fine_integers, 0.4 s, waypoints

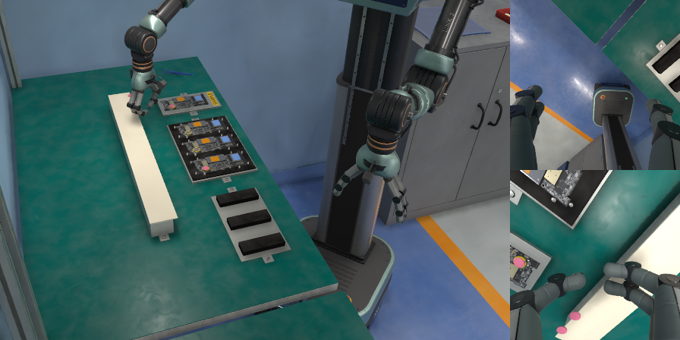R 304 -573 56, 1 -1 -100, 100 1 1, 19, tips 0 -19 130, 12 18 131, -12 17 131. L 514 215 203, 0 0 -100, 0 -100 0, 126, tips 0 75 145, 12 -74 147, -12 -74 147. Base. Camera 1459 432 1004, -70 -37 -61, -49 87 4
30429,-57296,5648,22017,22232,-45,1946,0,-1918,12965,1152,1753,13074,-1151,1723,13054,51371,21452,20282,-31408,-1,30,12610,0,7514,14544,1152,-7408,14653,-1151,-7408,14653,0,0,0

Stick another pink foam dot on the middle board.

27321,-65089,5212,18375,25568,-174,2015,0,-1937,12977,1151,1731,13062,-1151,1734,13047,51392,21486,20258,-31401,-1,24,12610,0,7516,14543,1151,-7410,14652,-1152,-7410,14652,-4,-9,-2
